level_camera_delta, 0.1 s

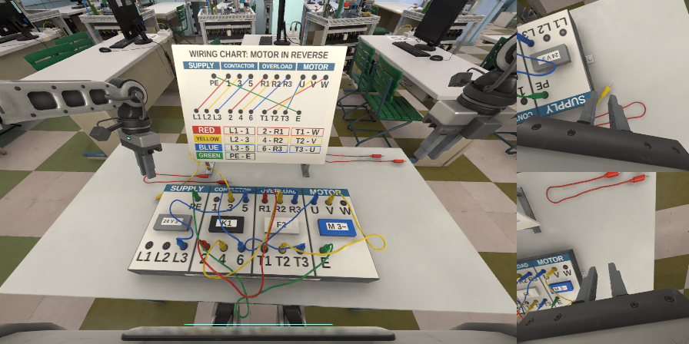R 400 283 295, 0 100 0, 100 0 0, 21. L -318 382 319, -7 92 -38, -85 14 50, 21. Base. Head 0 50. Camera 498, 0 77 64, 100 0 0

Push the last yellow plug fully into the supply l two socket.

R500500500 L490527504493505497500 B500500500 E499500
